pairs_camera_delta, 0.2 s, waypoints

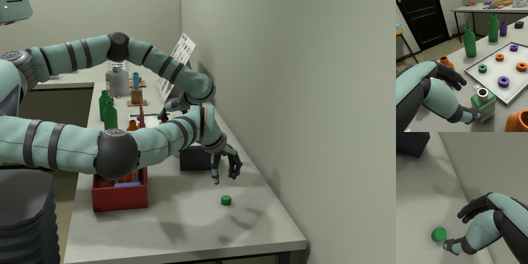R 69 119 1213, -1 94 33, 74 -22 64, 42, tips 13 12 105, 17 67 105, 4 66 105. L -79 -44 1585, 4 60 80, 100 3 -7, 46, tips 13 -10 105, 18 -68 105, 4 -69 105. Base. Camera 1383, 0 -94 -34

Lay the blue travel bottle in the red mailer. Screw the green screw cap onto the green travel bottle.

R: position x=+7 y=+4 z=+8 rotation rx=+0.2 ry=+1.4 rz=+0.3 grip=+1 thumb thumb_x=+0 thumb_y=+0 thumb_z=+0 index index_x=+0 index_y=+0 index_z=+0 middle middle_x=+0 middle_y=-1 middle_z=+0 | L: position x=-3 y=+1 z=+17 rotation rx=+2.1 ry=-5.1 rz=-2.0 thumb thumb_x=+0 thumb_y=+0 thumb_z=+0 index index_x=+0 index_y=+0 index_z=+0 middle middle_x=+0 middle_y=+0 middle_z=+0
